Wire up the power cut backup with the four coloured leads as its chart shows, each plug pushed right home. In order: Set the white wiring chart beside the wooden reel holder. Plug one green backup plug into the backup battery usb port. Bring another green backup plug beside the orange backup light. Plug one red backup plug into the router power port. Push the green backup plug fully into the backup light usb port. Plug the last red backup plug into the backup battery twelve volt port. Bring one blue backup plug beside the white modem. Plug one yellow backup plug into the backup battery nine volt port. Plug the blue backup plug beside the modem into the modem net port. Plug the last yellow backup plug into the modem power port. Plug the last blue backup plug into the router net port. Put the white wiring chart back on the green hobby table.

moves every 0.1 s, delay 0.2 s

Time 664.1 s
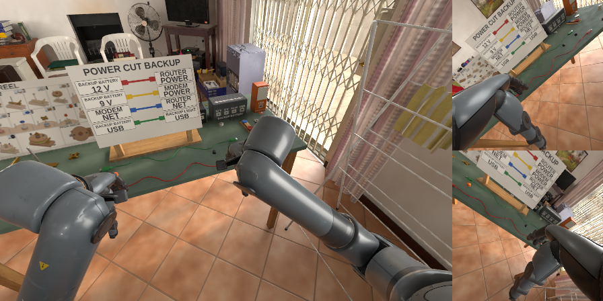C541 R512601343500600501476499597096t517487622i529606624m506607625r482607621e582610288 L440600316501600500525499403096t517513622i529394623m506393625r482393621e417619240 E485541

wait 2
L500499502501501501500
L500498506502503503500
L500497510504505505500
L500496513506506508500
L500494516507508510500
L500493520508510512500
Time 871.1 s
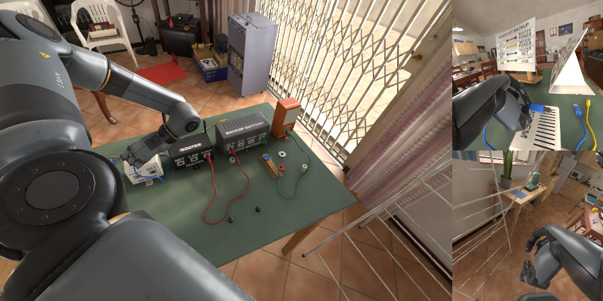C550 R611582266520596522549510414007t517530607i525563609m506544575r487540567e621526199 L430627348441581505552533579000t514458608i525446610m506456568r487459560e427536332 E535550

L500506500t504495498i500506497
L500502500i500505497m500500501r500501501
L500500500500500500500m500500502r500501502
hold
L500500500m500500502
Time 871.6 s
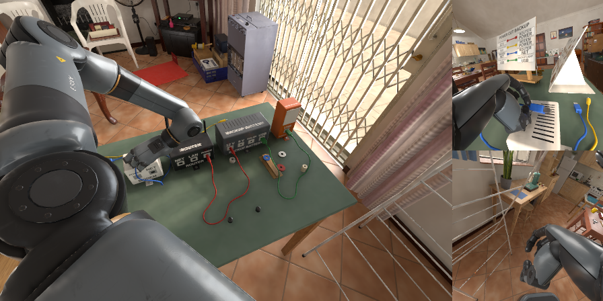C550 R611582266520596522549510414007t517530607i525563609m506544575r487540567e621526199 L430631348439579504551535578000t514458608i525446610m506456567r487459560e429538334 E535550

Lt504498498i500503497r500500502
Lt503504499i500498498m500500504r500501503
Lt503509500i501494499m500500505r500501505
Lt502509500i501494500
Lt501507500i501494500
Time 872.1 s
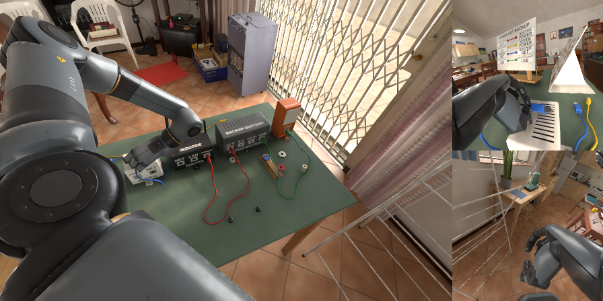C550 R611582266520596522549510414007t517530607i525563609m506544575r487540567e621526199 L430631348439579504551535578000t517462608i525444608m506456573r487460564e429538334 E535550

Li500498500
hold
hold
hold
hold
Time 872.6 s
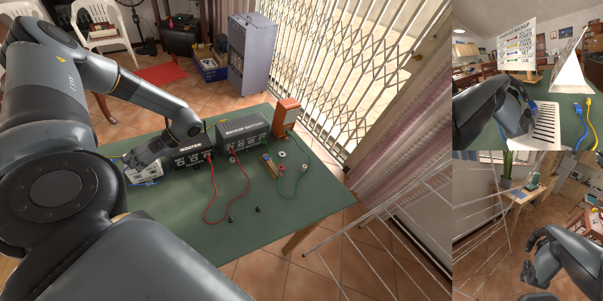C550 R611582266520596522549510414007t517530607i525563609m506544575r487540567e621526199 L430630348439579504551535578004t518468607i525439609m506456574r487460567e429538334 E535550

Lt499501501
hold
hold
L501493499500501500500t499506500i501496500
L501487497500503499500t499508500
L499489496501508496500t500505500
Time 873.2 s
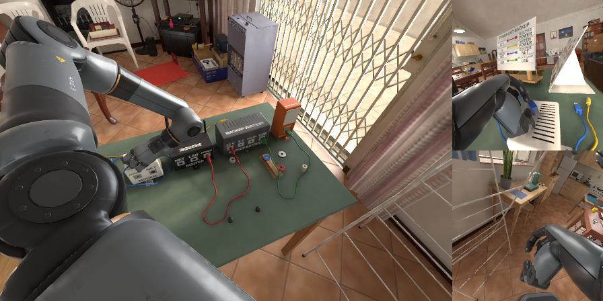C550 R611582266520596522549510414007t517530607i525563609m506544575r487540567e621526199 L430630348439579505551535578005t517469608i525439609m506456574r487460567e428537333 E535550

L497493496502513493500t500501500i500498500
L497496496503516492500t500498500
L497498496502516491500
L496499497501516491500
L495499498501516491500
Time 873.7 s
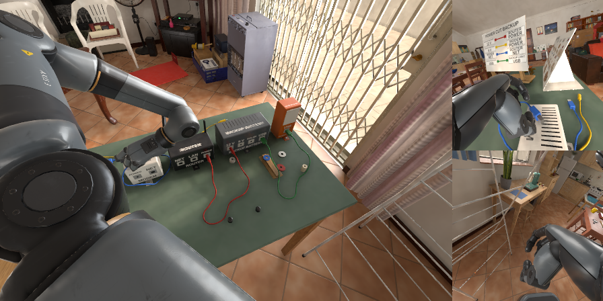C550 R611582266520596522549510414007t517530607i525563609m506544575r487540567e621526199 L430626346451585519570526567012t517474608i526434609m506456574r487460567e418532325 E535550

L495499497501516491500
L495499497500516492500
L495500497499516492500
L495501498498516491500
L495501498498516491500
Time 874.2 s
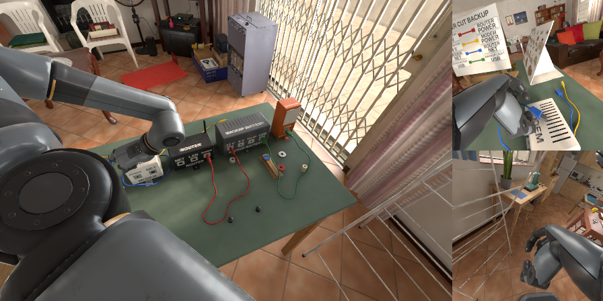C550 R611582266519596522549510414007t517530607i525563609m506544575r487540567e621526199 L428626346473591530590512542011t517473608i526434609m506456574r487460567e406530311 E535550

L495500498498516492500
L495500498497517492500e484500458
L495500498497515492500e487501458
L497500499498509495500
hold
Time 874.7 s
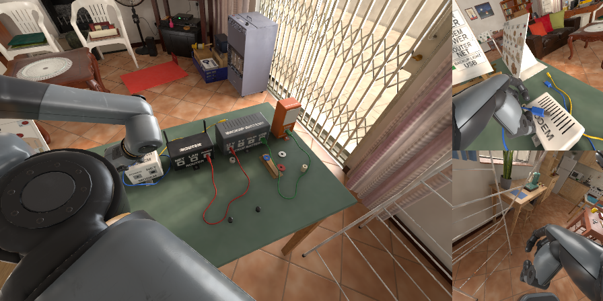C550 R611582266519596522549510414007t517530607i525563609m506544575r487540567e621526199 L426626345498595530599498513011t517473608i526434609m506456574r487460567e396529289 E535550

L500500501500501500500
hold
hold
L500508499
L499516499
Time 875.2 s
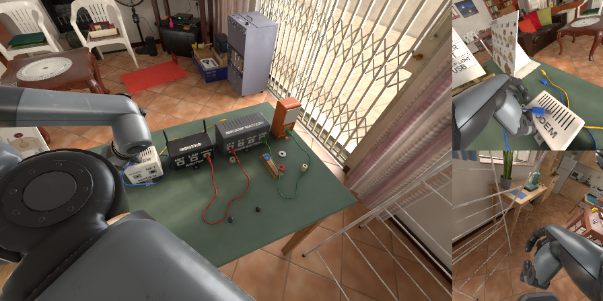C550 R611582266520596522549510414007t517530607i525563609m506544575r487540567e620526198 L426626345502596529600496507011t517473608i526434609m506456574r487460567e395529287 E535550

L499519501
L499517501
L500510500
hold
Lt500501501
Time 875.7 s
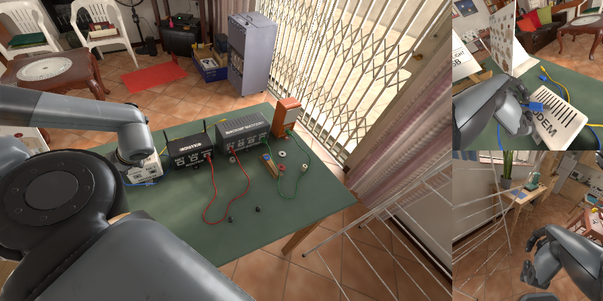C550 R611582266519596522549510414007t517530607i525563609m506544575r487540567e620526198 L425633345502596529600496507011t517472607i526434608m506456574r487460567e398529294 E535550

hold
Li500500501
hold
Lt499496501i499504501
L499503499
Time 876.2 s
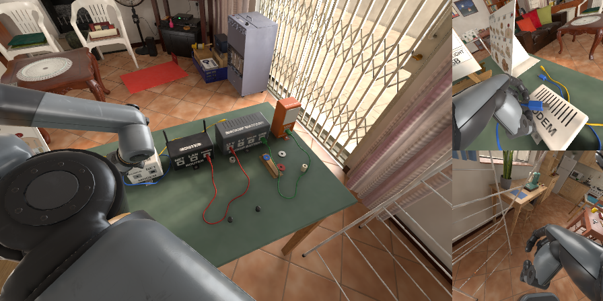C550 R611582266519596522549510414007t517530607i525563609m506544575r487540567e620526199 L425633345502596529600496507010t518472607i526435608m506456574r487460567e398529295 E535550

Li499505501
L498503499t499502500i499505500
L497500499i499505500
L498495499i499505500
L501487496i499505500
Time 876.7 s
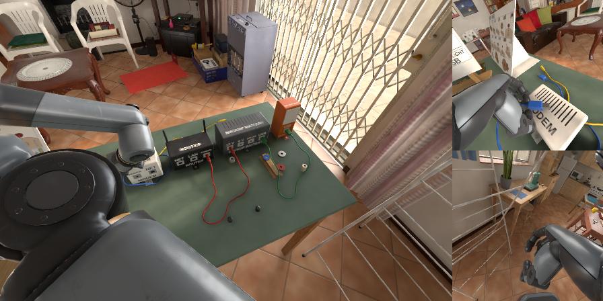C550 R611582266519596522549510414007t517530607i525563609m506544575r487540567e620526199 L425633344502596529600496507006t518472607i525442609m506456574r487460567e397529294 E535550

L504480491i500505500
L504483491i500505500
L502492495t501494499i500505497r500500499
Lt500500501i500501500r500500501
Lt500496501r500500501
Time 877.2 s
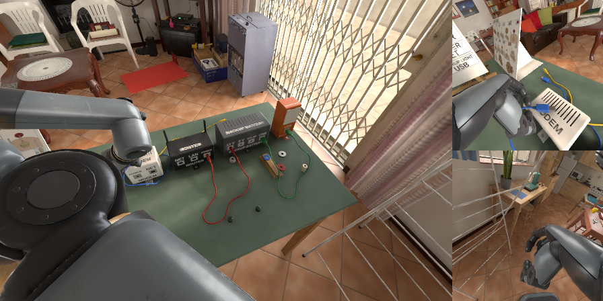C550 R611582266519596522549510414007t517530607i525563609m506544575r487540567e620526199 L426626342502596529600496507002t517472607i524450608m506456574r487460566e395528287 E535550

Lt499496501
Lt500495500
Lt500499499i501490500r500500499
Lt500506500i501485500
hold
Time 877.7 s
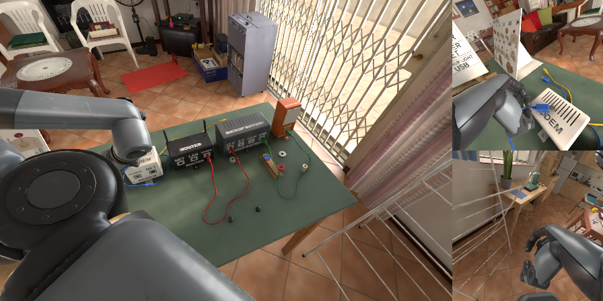C550 R611582266520596522549510414007t517530607i525563609m506544575r487540567e621526199 L426626342502596529600496507000t517467608i524447609m506456574r487460567e396528287 E535550

Lt500505500
hold
hold
L500502501500499500500
L498509505500497500500
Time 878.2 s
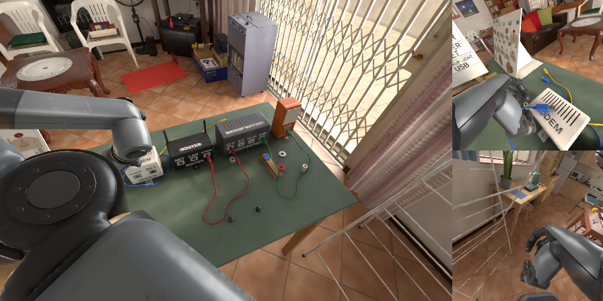C550 R611582266520596522549510414007t517530607i525563609m506544575r487540567e621526199 L426626342502596529600496507011t517473607i526435609m506456574r487460566e396528287 E535550

L497515508500496500500
L498517507500496500500
L499515503500496500500
L500508500
hold
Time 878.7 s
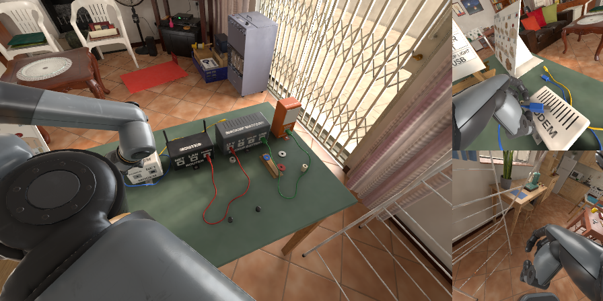C550 R611582266520596522549510414007t517530607i525563609m506544575r487540567e621526198 L425633344500596529599496514011t517473607i526435609m506456574r487460566e398528296 E535550

hold
Li500499501
Lt499497501i500503501
Lt499496501i499504501
hold
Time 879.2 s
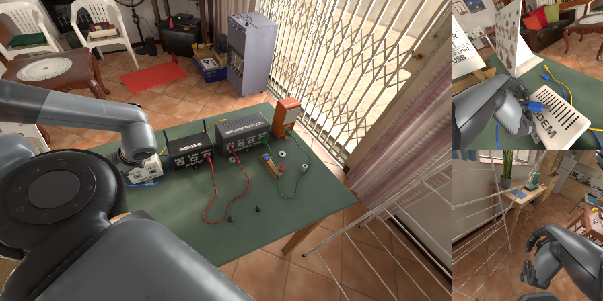C550 R611582266519596522549510414007t517530607i525563609m506544575r487540567e620526199 L425633344500596529599496515010t518472607i526435608m506456574r487460566e398528297 E535550

Lt499502500i499505500
Li499505500
Li499505500
Li500504501
Li500504501
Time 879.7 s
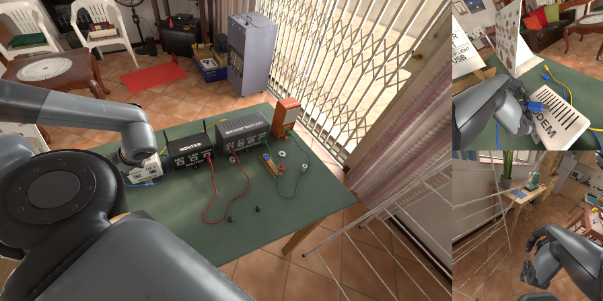C550 R611582266520596522549510414007t517530607i525563609m506544575r487540567e621526199 L425633344500596529599496515007t518473607i525443608m506456574r487460566e399528297 E535550

Li500504501
Li500504500
Li500502500
Lt500493499i499505497m500500499
Lt501484495i499513491m500500497r500500497
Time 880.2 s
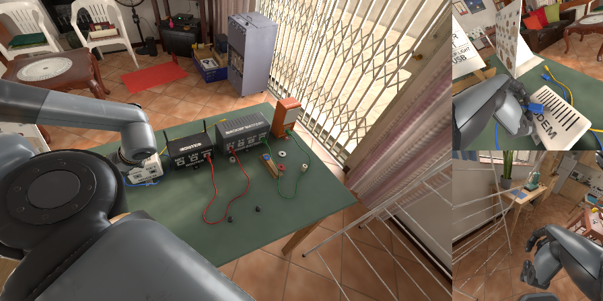C550 R611582266520596522549510414007t517530607i525563609m506544575r487540567e621526199 L425633344500596530599496515005t518474607i524448609m506456574r487460566e399529297 E535550

Lt503476490i499520484
Lt503477488i498521482m500500497r500500497
Lt504476487i498524481m500500497r500500497
L498501499t504479490i499517488m500500497r500500497
L499494500t504486496i499514492m500500497r500500497
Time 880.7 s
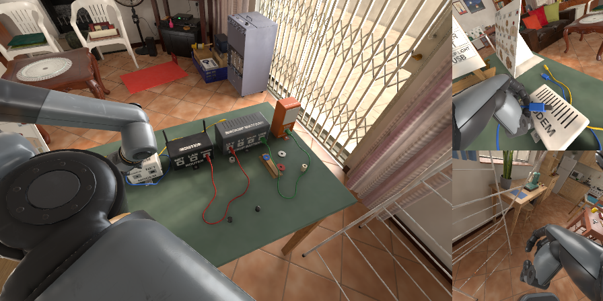C550 R611582266519596522549510414007t517530607i525563609m506544575r487540567e620526199 L425634344500596529599496515000t516463603i524455604m506456570r487460563e399529297 E535550

L501488498t503489497i499511493m500500497r500500497
L504482493t503492498i500508495m500500497e493501480
L504481490m500500497r500499497
L502489494t504494498m500500497
Lr500499499
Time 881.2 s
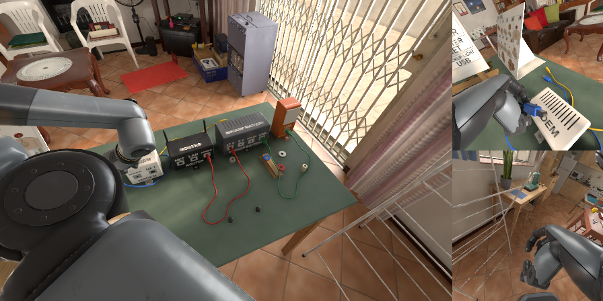C550 R611582266519596522549510414007t517530607i525563609m506544575r487540567e621526199 L426627342500596529599496514000t514460604i524458605m506456566r487460558e396529290 E535550

Lm500499499r500498499
hold
hold
L506500503500497500500
L511501508500495500500
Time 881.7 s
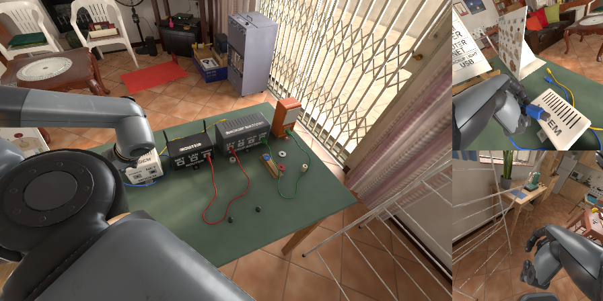C550 R611582266520596522549510414007t517530607i525563609m506544575r487540567e621526199 L426627341500596529599496514000t514460605i524457606m506455563r486457556e396529289 E535550

L515502511500494500500
L515503511500493500500
L514502511500493500500
L514502511500494500500
L514502510500494500500
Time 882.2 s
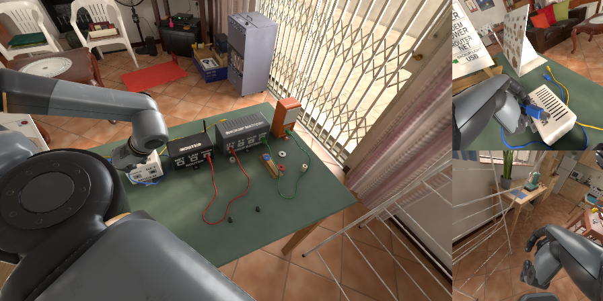C550 R611582266520596522549510414007t517530607i525563609m506544575r487540567e621526198 L433628346496596529597496526000t514460605i524457606m506455564r486457556e401529303 E535550

L513501509500494499500
L507501506
L502500502
L500500499
hold
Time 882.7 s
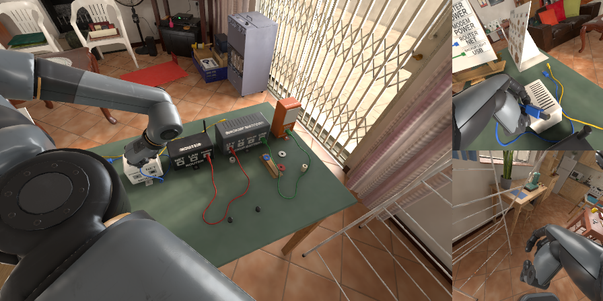C550 R611582266519596522549510414007t517530607i525563609m506544575r487540567e620526198 L438628350495596528594495533000t514460605i524457606m506455563r486457556e406529311 E535550

L500500498
L500499490
L500498481500498500500
L499499476500491500500
L499500475500485500500
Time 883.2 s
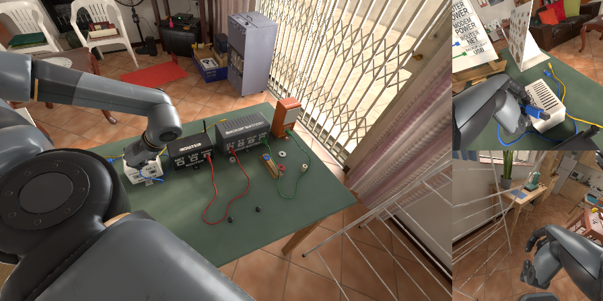C550 R611582266519596522549510414007t517530607i525563609m506544575r487540567e621526198 L438628346495596528594495534000t514460605i524457606m506455563r486457556e405529309 E535550

L500502476500483500500
L500504477500482500500
L500506477499482500500
L500507477499482500500
L499509478500482500500
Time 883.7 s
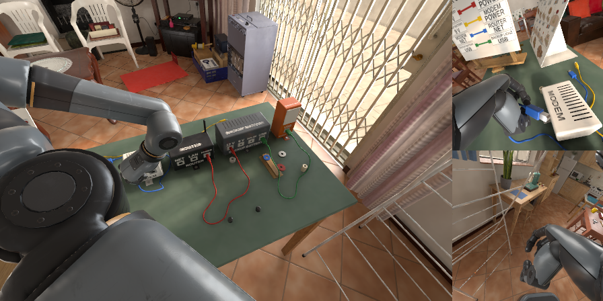C550 R611582266519596522549510414007t517530607i525563609m506544575r487540567e621526199 L438629333486596526579495561000t514460605i524457606m506455564r486457556e405530309 E535550

L499511479500482499500
L499512480499482499500
L499513481499483499500t505491496i499508493
L499515481500483500500t505492497i499507494
L499516482500482500500
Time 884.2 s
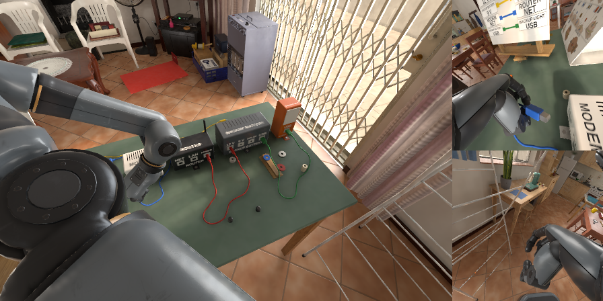C550 R611582266520596522549510414007t517530607i525563609m506544575r487540567e621526199 L437635321479596519555495584000t513460605i524457606m506455564r486457556e406530311 E535550

L498516483500482499500t506491496i499509493
L498517484500482499500t506488494i499510491
L499518485500483499500t507486493i499512489
L498519486500483499500t507484491i499513487
L499519489500485499500t508483490i499515486
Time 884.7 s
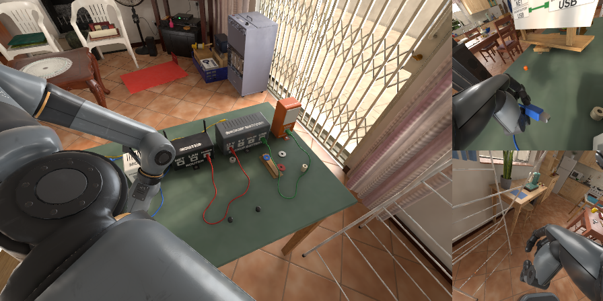C550 R611582266520596522549510414007t517530607i525563609m506544575r487540567e621526199 L436645312473596512524495597000t513458604i524458605m506455564r486457556e407532314 E535550

L499519490500488500500i499512488
L500518493500494500500t507488493i499509492
L500515497500498499500t507488493
L500508499
hold
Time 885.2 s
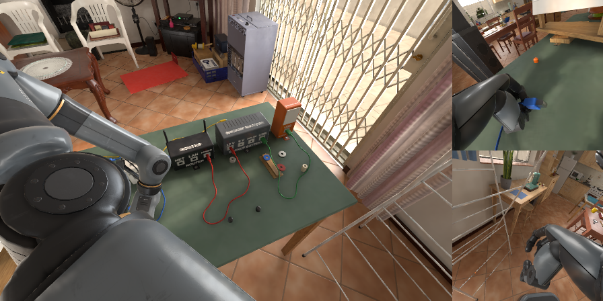C550 R611582266520596522549510414007t517530607i525563609m506544575r487540567e621526199 L435655307472596507506495600000t514453602i523463601m506455564r486457556e410536319 E535550

hold
L500500500500500500500
hold
hold
hold
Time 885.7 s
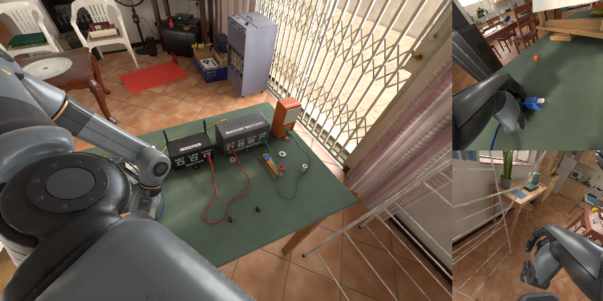C550 R611582266520596522549510414007t517530607i525563609m506544575r487540567e621526199 L435655307472596507506495600000t514453602i523462602m506455564r486457556e411536319 E535550

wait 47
L500502500t507490494i500507493r500500501
L500503500t504501501i501494501m500501504r500501504
L500503500t503515505i502478506m500502507r500502508
Lt500520505i502476506m500503509r500500507
Lt504523506i502479506m500501509r500500506
Lt502525506i501483505m500499507r500501504
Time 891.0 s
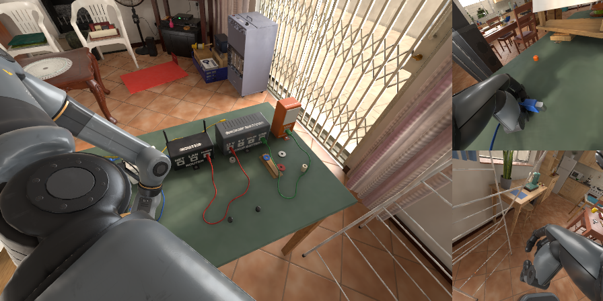C550 R611582266520596522549510414007t517530607i525563609m506544575r487540567e621526199 L435655307472596507506495600000t514454602i524455602m506457568r487459562e411536320 E535550

Lt504520505i501488504
Lt503515503i501490503m500498502
L498505501t501509503i501493503m500499500
Lt498500501i500497502m500500499
Lt497498501
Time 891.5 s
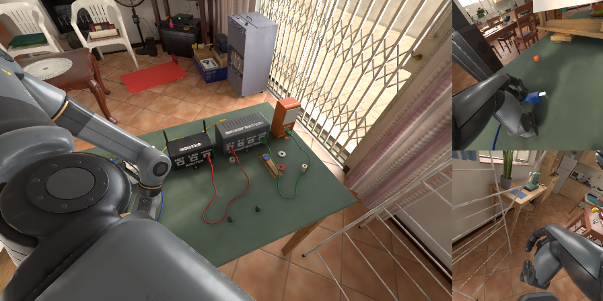C550 R611582266519596522549510414007t517530607i525563609m506544575r487540567e620526199 L436655307472596507506495600019t520481607i526435607m506456577r487460567e410536320 E535550

Lt497497501
Lt498496501m500500499
Lt498497501
Lt499495500i500504500m500500498r500500498
Lt499490498i499510497m500500497r500500497
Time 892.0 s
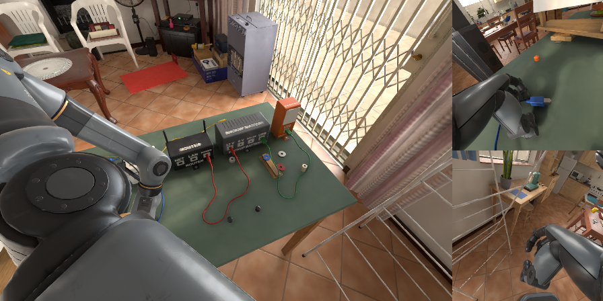C550 R611582266519596522549510414007t517530607i525563609m506544575r487540567e620526199 L436655308472596507506495600016t519477607i526434607m506456575r487460567e410536319 E535550

L498499500t501483495i499516493m500500497
L498488500t501482494i499515493m500500497r500500497
L499474500t499505503i501491505m500500503r500500502
L500465500t498510503i501486507
L501463500t498512504i501485506m500500503r500500503
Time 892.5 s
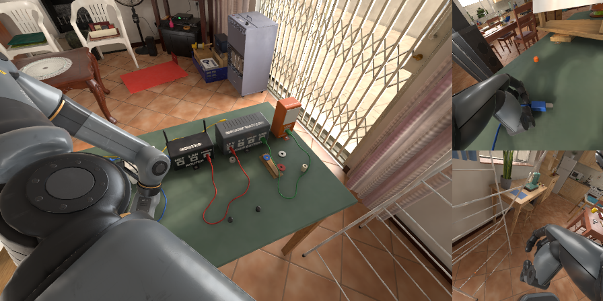C550 R611582266520596522549509414007t517530607i525563609m506544575r487540567e621526198 L435651307472596507506495600000t519464604i525446603m506456571r487460563e407533314 E535550

L500477500t499505502i500495502
L500492500t500500501i500501500
L500500501
hold
hold
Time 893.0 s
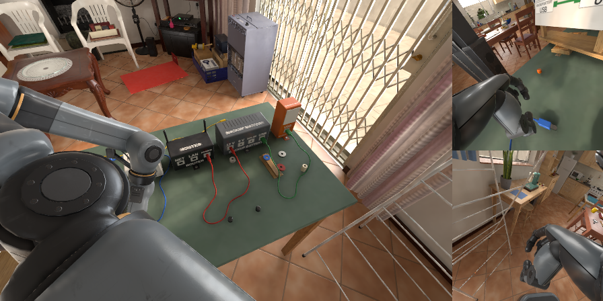C550 R611582266520596522549510414007t517530607i525563609m506544575r487540567e621526199 L435639307472596507506495600012t517474608i526433610m506456575r487460567e402529305 E535550

L502481502500507500500
L503461506500515500500
L504453509500518500500
L506454511500518501500
L509457518500518501500
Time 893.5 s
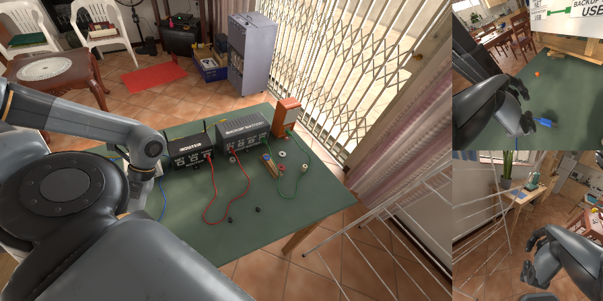C550 R611582266520596522549510414007t517530607i525563609m506544575r487540567e621526199 L436629309474596510520495598011t517473608i526434609m506456575r487460567e399527297 E535550

L512462525500518501500
L515470532500519501500
L518478538500519501500
L521487541500518501500
L522493543500518500500
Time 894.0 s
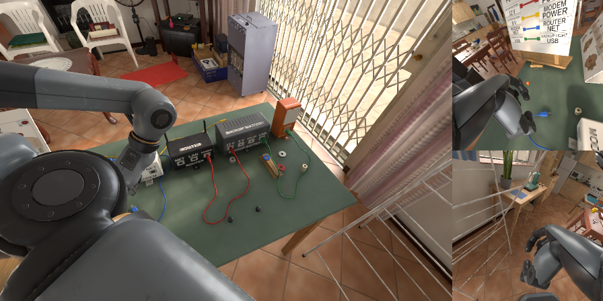C550 R611582266520596522549510414007t517530607i525563609m506544575r487540567e621526199 L443609322479596519552495585011t517473608i526434609m506456575r487460567e401526301 E535550

L521497543500518500500
L521499543501519500500
L521500543501519500500
L521500544501519500500e522501525
L521500544501518500500
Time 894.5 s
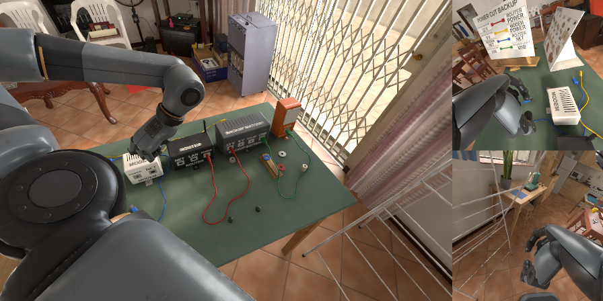C550 R611582266520596522549510414007t517530607i525563609m506544575r487540567e621526199 L455606345486596524577495563011t517473608i526434609m506456575r487460567e412529318 E535550

L521499544501518500500
L521500543501519500500
L521500544501519500500
L520499544501518500500
L520499544501519500500
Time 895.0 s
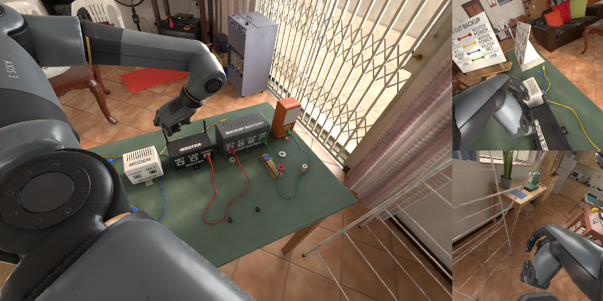C550 R611582266520596522549510414007t517530607i525563609m506544575r487540567e621526199 L467606368495596527594496534011t517473608i526434609m506456575r487460567e423530329 E535550

L520500544501519500500
L520500544501519500500e520500511
L520502544501519500500
L520505544501519500500
L519512542501518500500
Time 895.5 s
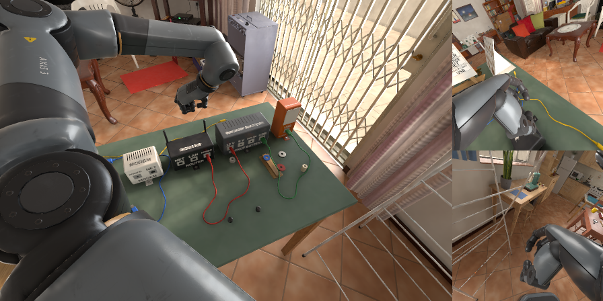C550 R611582266520596522549510414007t517530607i525563609m506544575r487540567e621526199 L479606392504596527600496500011t517473608i526434609m506456575r487460567e435531335 E535550

L518518539501518499500
L514529532501519499500
L510538524501519500500
L506544516501519500500
L503546511501518499500
